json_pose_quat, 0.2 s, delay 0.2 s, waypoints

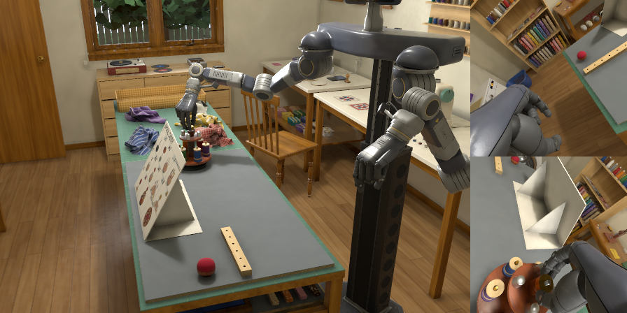R 403 -622 196, 0 0 -100, 87 50 0, 22, tips 16 25 124, 24 61 125, 7 62 125, -10 43 56, -22 42 51. L 442 357 316, 0 0 -100, -97 26 0, 19, tips 15 -23 124, 15 -70 125, 7 -43 74, -10 -40 66, -21 -39 60. Base. Camera 1309 999 841, -53 -75 -39, -81 58 -2
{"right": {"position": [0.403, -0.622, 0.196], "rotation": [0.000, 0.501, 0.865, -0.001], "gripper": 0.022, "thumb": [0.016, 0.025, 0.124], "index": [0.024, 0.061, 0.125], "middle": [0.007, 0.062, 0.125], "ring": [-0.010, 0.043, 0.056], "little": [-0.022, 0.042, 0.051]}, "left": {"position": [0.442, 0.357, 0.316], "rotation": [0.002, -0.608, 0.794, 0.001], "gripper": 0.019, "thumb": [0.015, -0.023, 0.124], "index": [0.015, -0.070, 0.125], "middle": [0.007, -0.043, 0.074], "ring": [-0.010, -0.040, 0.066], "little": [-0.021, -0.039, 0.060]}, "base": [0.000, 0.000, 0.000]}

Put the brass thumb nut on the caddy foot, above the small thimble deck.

{"right": {"position": [0.403, -0.622, 0.194], "rotation": [0.001, 0.502, 0.865, -0.001], "gripper": 0.008, "thumb": [0.018, 0.042, 0.119], "index": [0.022, 0.051, 0.122], "middle": [0.006, 0.053, 0.122], "ring": [-0.010, 0.043, 0.055], "little": [-0.021, 0.042, 0.051]}, "left": {"rotation": [0.001, -0.608, 0.794, 0.001], "gripper": 0.020, "index": [0.015, -0.071, 0.125], "middle": [0.007, -0.043, 0.075], "little": [-0.021, -0.039, 0.059]}}
